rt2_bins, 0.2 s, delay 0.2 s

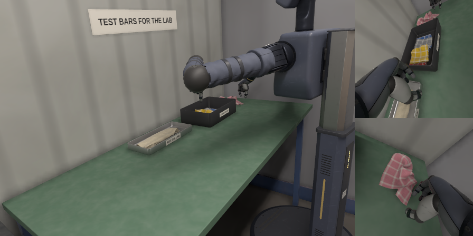R 615 -329 70, 1 0 -100, 96 -26 1, 21, tips 15 22 124, 15 72 125, 6 43 75, -10 40 66, -21 39 60. L 448 251 203, 0 0 -100, -76 66 0, 20, tips 15 -23 124, 15 -72 126, 7 -43 74, -10 -41 66, -22 -39 60. Base. Camera -492 1146 530, 75 -58 -31, -63 -77 -9

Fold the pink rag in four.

0 129 128 125 128 128 126 198 128 128 128 128 128 128 128 128 128 128 128 128 128 128 127 128 128 128 128 128 128 202 128 128 128 128 128 128 128 128 128 128 128 128 128 128 128 128 128 128
